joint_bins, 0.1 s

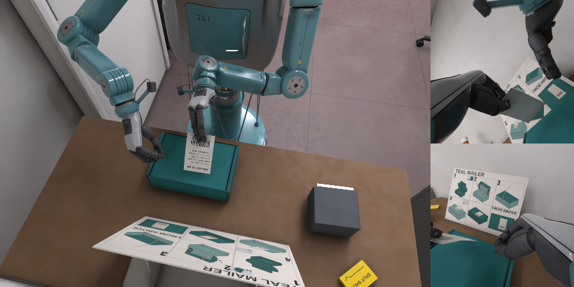R joints 60 38 -61 102 46 -52 71, 561 -76 145, 0 57 -82, 100 0 0, 0, tips 14 41 124, 21 51 125, 4 49 125. L joints 36 8 -70 109 -60 -90 62, 506 33 184, 77 27 -58, -60 -1 -80, 0, tips 16 -41 124, 21 -52 125, 5 -51 126. Torso joints 309. Base. Camera 934 186 878, -51 -14 -85, -22 98 -3

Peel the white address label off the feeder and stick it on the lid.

128 128 128 128 128 128 128 0 128 128 128 128 128 128 128 128 128 128 124 127 124 127 128 129 0 128 128 128 128 128 128 128 128 128 128 128 128 128
